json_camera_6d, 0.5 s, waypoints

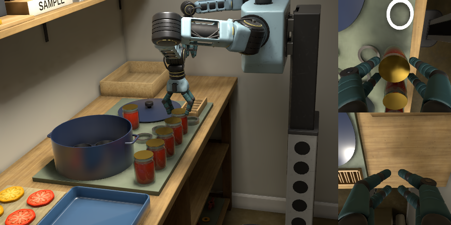R 104 -286 2248, 6 93 37, 31 -37 88, 13, tips 19 -14 131, 19 14 131, -19 14 131, -19 -14 131. L 40 -10 1807, 7 92 38, 95 5 -30, 54, tips 18 35 131, 19 -35 131, -19 -36 131, -19 35 131. Base. Camera 777, -6 -93 -37
{"right": {"position": [0.104, -0.286, 2.248], "rotation": [-0.950, -0.057, 0.307, 0.306, -0.369, 0.878], "gripper": 0.013, "thumb": [0.019, -0.014, 0.131], "index": [0.019, 0.014, 0.131], "middle": [-0.019, 0.014, 0.131], "ring": [-0.019, -0.014, 0.131]}, "left": {"position": [0.040, -0.010, 1.807], "rotation": [0.295, -0.385, 0.874, 0.953, 0.049, -0.300], "gripper": 0.054, "thumb": [0.018, 0.035, 0.131], "index": [0.019, -0.035, 0.131], "middle": [-0.019, -0.036, 0.131], "ring": [-0.019, 0.035, 0.131]}, "base": [0.000, 0.000, 0.000]}

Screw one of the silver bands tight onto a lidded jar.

{"right": {"position": [0.104, -0.286, 2.249], "rotation": [-0.950, -0.057, 0.307, 0.306, -0.369, 0.878], "gripper": 0.012, "thumb": [0.019, -0.014, 0.131], "index": [0.019, 0.014, 0.131], "middle": [-0.019, 0.013, 0.131], "ring": [-0.019, -0.014, 0.131]}, "left": {"position": [0.036, -0.025, 1.801], "rotation": [0.291, -0.385, 0.876, 0.954, 0.046, -0.297], "gripper": 0.065, "thumb": [0.018, 0.041, 0.131], "index": [0.019, -0.041, 0.131], "middle": [-0.019, -0.041, 0.131], "ring": [-0.019, 0.041, 0.131]}, "base": [0.000, 0.000, 0.000]}
